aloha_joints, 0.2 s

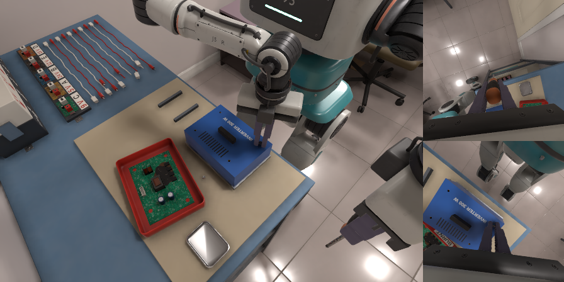R joints 95 -6 -93 99 94 -86 -105, 298 104 93, 0 0 -100, -50 86 0, 8. L joints 142 64 -125 103 113 -99 114, 406 362 253, 0 0 -100, 98 -18 0, 29. Torso joints 324. Base. Camera 615 302 614, -35 -45 -82, -74 67 -5
[2.479, 1.117, -2.178, 1.798, 1.978, -1.721, 1.988, 0.23, 1.651, -0.103, -1.622, 1.735, 1.638, -1.502, -1.834, 0.06, 0.324, 0.000, 0.000, 0.000]

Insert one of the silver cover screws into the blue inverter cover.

[2.479, 1.117, -2.177, 1.796, 1.979, -1.722, 1.987, 0.00, 1.663, -0.105, -1.637, 1.733, 1.648, -1.485, -1.435, 0.00, 0.324, 0.000, 0.000, 0.000]
